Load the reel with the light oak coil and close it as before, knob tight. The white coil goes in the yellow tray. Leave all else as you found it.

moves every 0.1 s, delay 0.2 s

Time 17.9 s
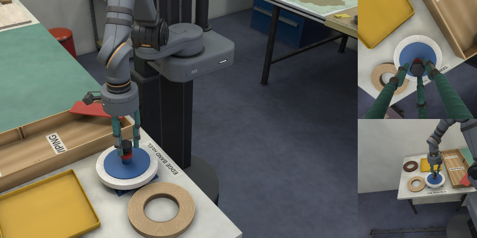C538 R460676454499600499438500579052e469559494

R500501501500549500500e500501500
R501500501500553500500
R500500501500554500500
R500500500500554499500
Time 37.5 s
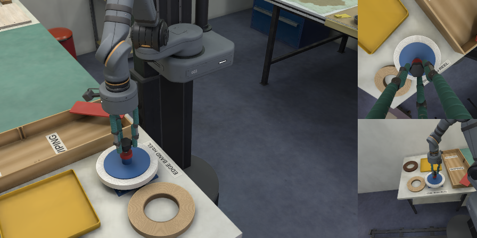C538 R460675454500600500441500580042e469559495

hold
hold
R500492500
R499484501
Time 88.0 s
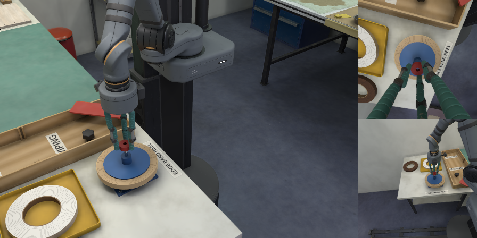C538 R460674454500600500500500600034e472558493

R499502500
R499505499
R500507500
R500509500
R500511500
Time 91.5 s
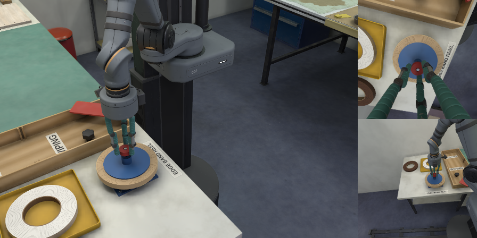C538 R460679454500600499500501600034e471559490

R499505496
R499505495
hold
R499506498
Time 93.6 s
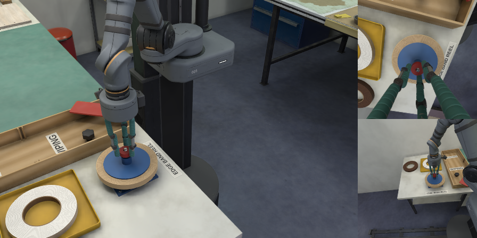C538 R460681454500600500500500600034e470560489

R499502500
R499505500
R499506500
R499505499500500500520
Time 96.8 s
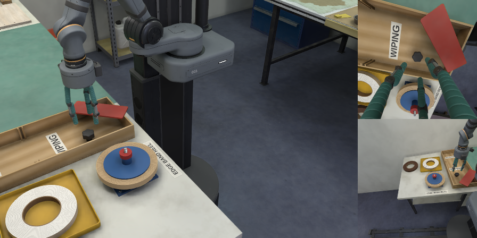C538 R424678492501600500500500600062e449557516

R500516501
R501507500500500501500
hold
hold
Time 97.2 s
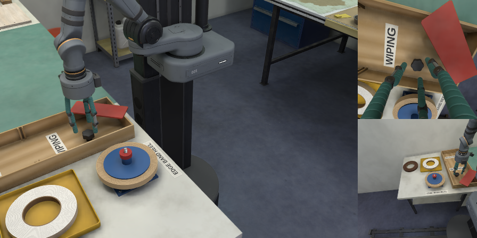C538 R422690494501600500500500600062e440562511

hold
hold
R500504500
R500509499
R500514499
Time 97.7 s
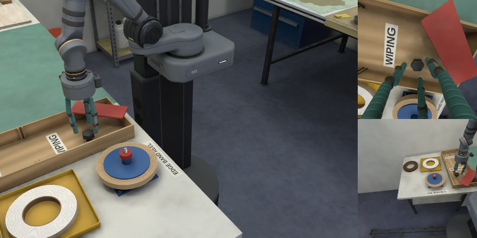C538 R422691494500600500500500600062e440563510

R500516499
R500514500
R500509500500500501467
R500505500
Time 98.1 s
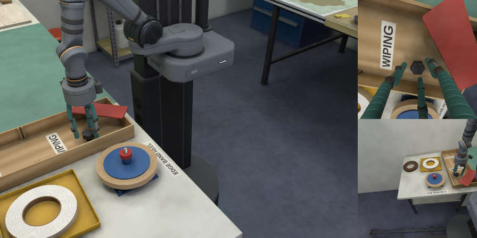C538 R422697494501600500500500600062e436566507

R500502500500500500500
R500501501
hold
hold
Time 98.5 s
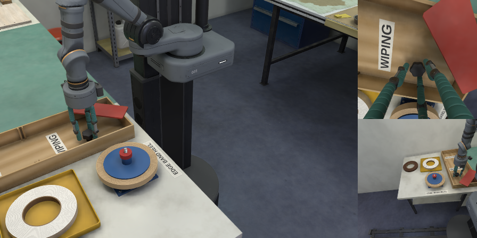C538 R422699494500600500500500600044e435568505

hold
hold
hold
R500494500
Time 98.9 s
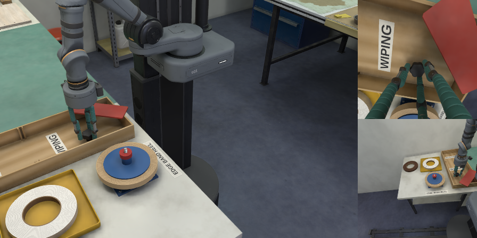C538 R422699494500600500500500600042e435568505

R500485500
R500470500
R501458499
R504451497500499500500
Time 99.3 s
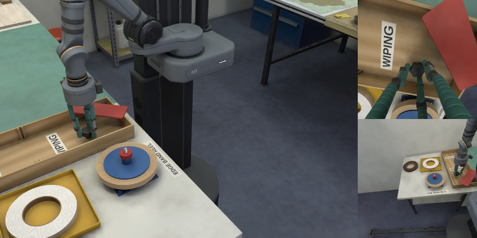C538 R422694494500600500500500600042e437566507

R508449492500496500500
R518457482500491499500
R528468471501485499500
R535483463501482499500
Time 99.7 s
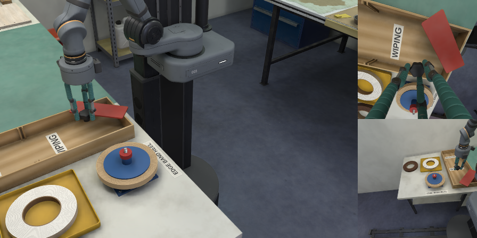C538 R424673492499600499496501600042e450555518

R539493459500480500500
R540498459500480500500
R539500461500480499500
R538501461499480499500
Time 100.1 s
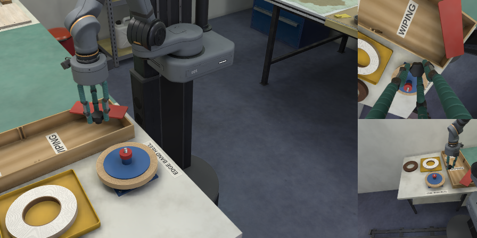C538 R439667476499600500469499595042e462553514

R536503463499482499500
R530505469499485500500
R523507476499488500500
R514510485499492500500
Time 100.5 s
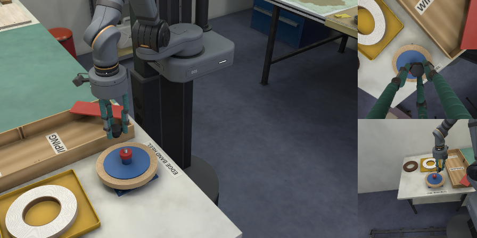C538 R454668460500600501444499583042e468555503

R507511492499496499500
R503507497
R501502500500500500500
hold
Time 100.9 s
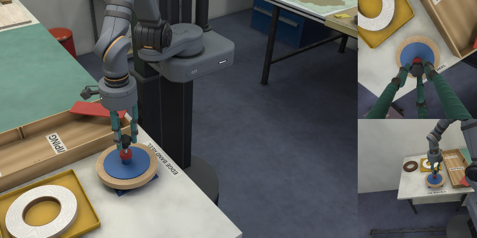C538 R460672454500600500436500577042e471557496

hold
R500502500
R500505500
R500507500
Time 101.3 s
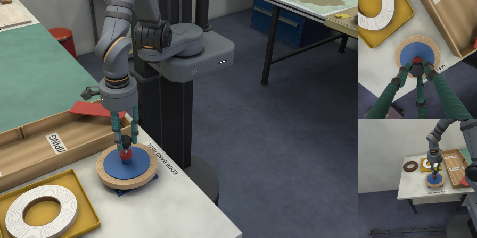C538 R460672454500600500436500577042e471557495

R500507500
R500507500
R500506500500502500500
R500503500500511500500
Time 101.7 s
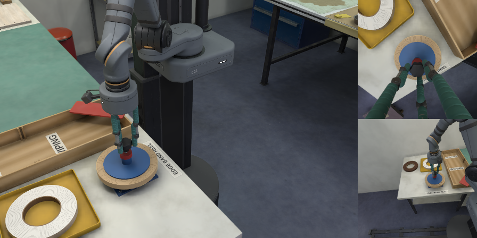C538 R460675454500600500436500577042e471558494

R500501500500523500500
R500501500500538500500
R500501500500550500500
R500501500500555499500
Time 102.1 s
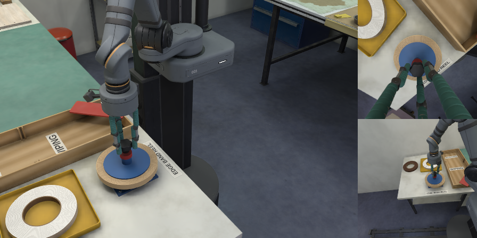C538 R460676454500600500450500586042e471559492

R500501500500556499500
R500501500500556499500
R500501500500556499500
R500501500500557499500
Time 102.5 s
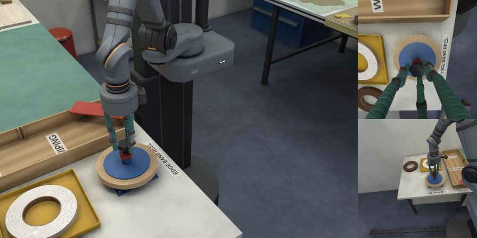C538 R460676454500600500533500594042e473558491

R500501500500556499500
R500501500500556499500
R499501500499556499500
R499501500499556499500
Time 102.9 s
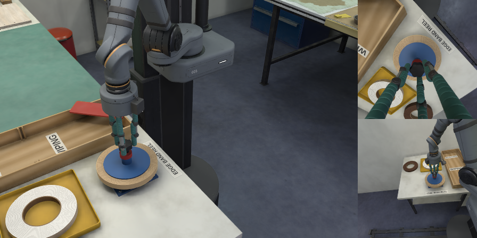C538 R460676454500600500587500549042e475558490

R499501500499556499500
R499501499500556499500
R499501499500556499500e501501499
R499501500499557499500
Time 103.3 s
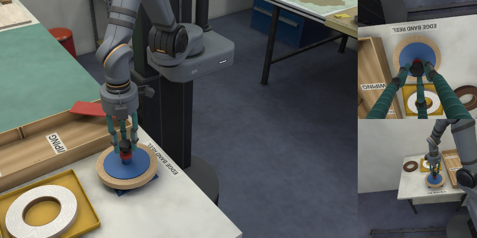C538 R460676454500600500591500459042e478558489

R499501500499557499500
R499501500499556499500
R499501500499556499500
R499501500499556499500
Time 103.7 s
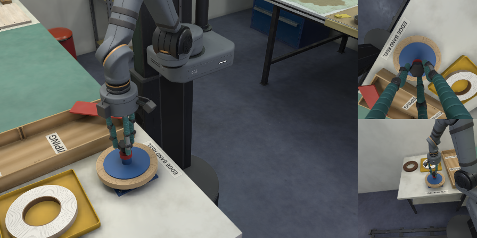C538 R460676454500600501532501405042e479558488

R499501500499556499500
R499501500499556500500
R499501500499556500500
R499501500499556500500
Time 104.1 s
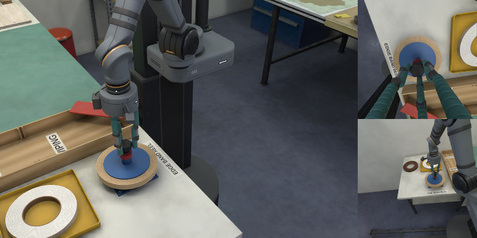C538 R460676454500600501452501412042e482559487

R499501500499556500500
R499501500499555500500
R499501500499554500500
R499501500499544500500
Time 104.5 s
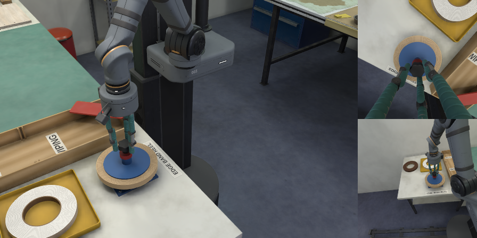C538 R460676454500600501403500476042e484560487

R499501500499532500500
R499501500499518500500
hold
hold
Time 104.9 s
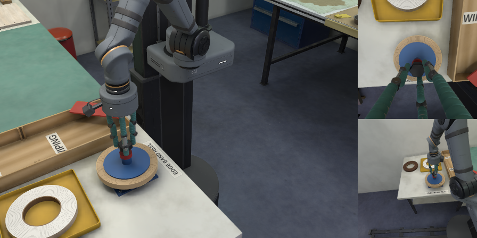C538 R460676454500600501405500530042e486561487

R499500500499498500512
R499499500499494500500
R499499500499485500500
R500499500500475500500
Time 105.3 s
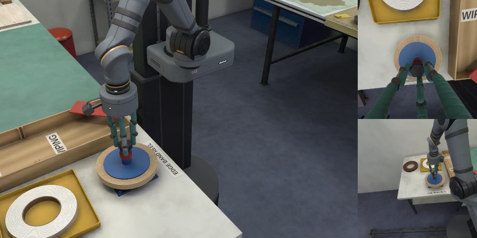C538 R460676454500600500406500533044e486561487

R501500500500462500500e494496501
R500500500500452500500
R499500500499447500500
R500500500499445500500
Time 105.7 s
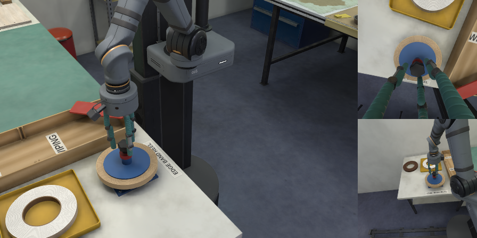C538 R460676454500600500401500490054e485560487

R501500500500445501500
R500500500500445501500
R499500500500446500500
R500500500500446500500
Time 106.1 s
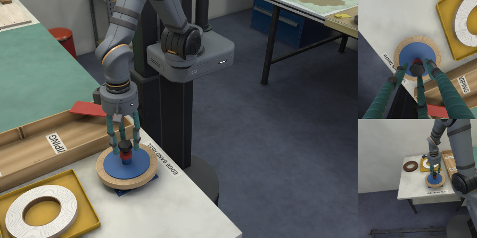C538 R460676454500600500440500420054e483559488

R500500500500445500500
R500500500500445500500
R500500500500445500500
R500500500500445500500
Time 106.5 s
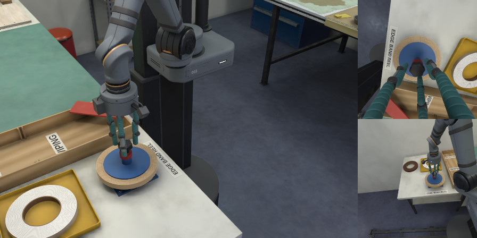C538 R460676454500600500516500401054e481558488

R500500500500445500500
R500500500500445500500
R500500500500446500500
R500500500500445500500
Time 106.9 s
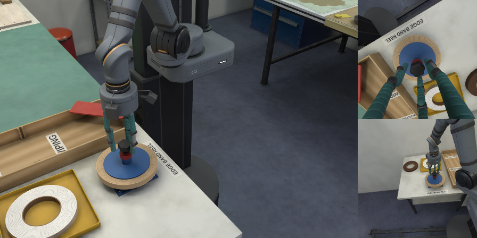C538 R460676454500600500583500444054e479558489

R500500500500445500500
R500500500500445500500
R500500500500445500500
R500500500500445500500
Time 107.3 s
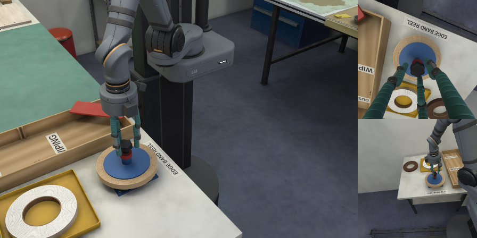C538 R460676454500600500599500512054e476558490

R500500500500445500500
R500500500500445500500
R500500500500446500500
R500500500500445500500
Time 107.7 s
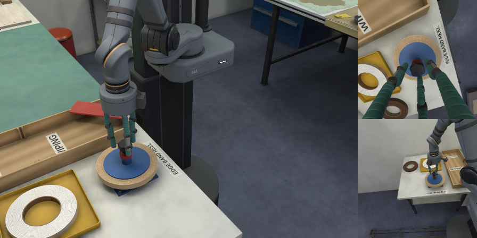C538 R460676454500600500551500586054e474558491

R500500500500445500500
R500500500499448500474
R500500500499457500500
R500500500500469500500
